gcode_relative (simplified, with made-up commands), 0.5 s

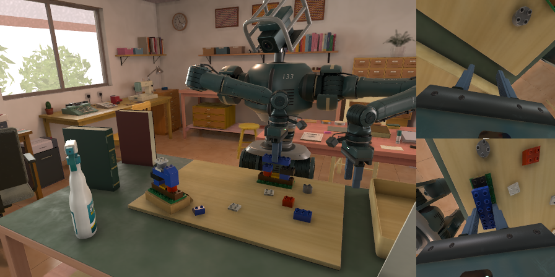R 313 75 116, 0 0 -100, 100 -3 0, 30. L 341 322 86, 0 0 -100, -93 -37 0, 50. Base. Camera 1236 281 474, -85 -44 -29, -46 89 -3

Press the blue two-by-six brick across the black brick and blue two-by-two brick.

T1 G91 G1 X-1.0 Y1.2 Z-7.4 A0.4 B-0.1 C1.2 S0.4
